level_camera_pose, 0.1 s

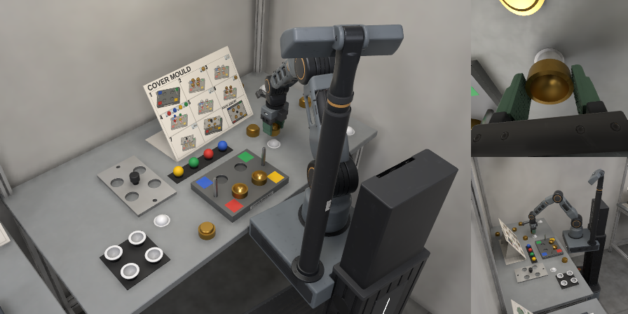R 149 1011 1350, 0 100 1, 73 -1 69, 53. Base. Camera 1967, 0 65 76, 100 -1 0
R537753587500600501573499569053 B500500500

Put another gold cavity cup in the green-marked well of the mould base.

R529751576499600501573500569043
